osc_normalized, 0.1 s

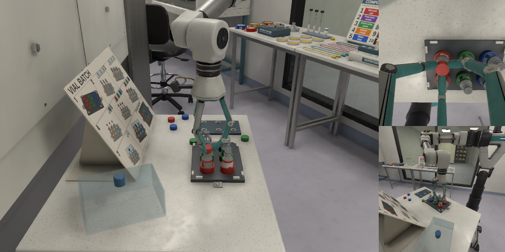R 430 -332 85, 1 0 -100, -76 -65 -1, 20, tips 0 -15 199, 14 9 199, -14 8 199. Base. Camera 709 395 536, -27 -85 -45, -95 31 -1

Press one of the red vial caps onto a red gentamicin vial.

[-0.002, 0.002, -0.035, 0.000, 0.000, 0.000, 0.95, 0.000, 0.000, 0.000, 0.000, 0.000, 0.000, 0.000, 0.000, 0.000, 0.000, 0.000, 0.000]
